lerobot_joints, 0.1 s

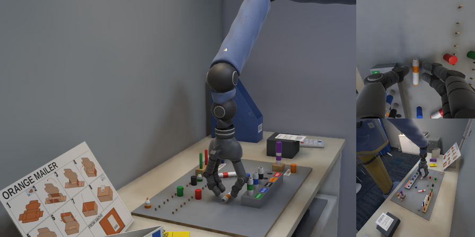R joints 100 30 -135 105 -52 -1 -172, 695 -211 50, -2 -5 -100, 90 -44 0, 29, tips 0 -26 176, 15 25 178, -15 25 178. Torso joints 886. Base. Camera 586 1161 603, 18 -96 -23, -98 -18 -3
{"j1.pos": 99.6, "j2.pos": 29.5, "j3.pos": -134.7, "j4.pos": 105.2, "j5.pos": -52.4, "j6.pos": -1.5, "j7.pos": -171.9, "grip.pos": 19, "thumb_x.pos": 0.0, "thumb_y.pos": -26.4, "thumb_z.pos": 176.2, "index_x.pos": 15.2, "index_y.pos": 25.2, "index_z.pos": 177.9, "middle_x.pos": -15.2, "middle_y.pos": 25.2, "middle_z.pos": 177.8, "t1.pos": 885.9, "forward.pos": 0.0, "left.pos": 0.0, "turn_left.pos": 0.0}

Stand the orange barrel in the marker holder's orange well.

{"j1.pos": 99.2, "j2.pos": 29.0, "j3.pos": -135.8, "j4.pos": 104.7, "j5.pos": -50.9, "j6.pos": -1.9, "j7.pos": -171.8, "grip.pos": 17, "thumb_x.pos": 0.0, "thumb_y.pos": -24.6, "thumb_z.pos": 176.2, "index_x.pos": 15.2, "index_y.pos": 23.4, "index_z.pos": 177.9, "middle_x.pos": -15.2, "middle_y.pos": 23.4, "middle_z.pos": 177.8, "t1.pos": 883.2, "forward.pos": 0.0, "left.pos": 0.0, "turn_left.pos": 0.0}
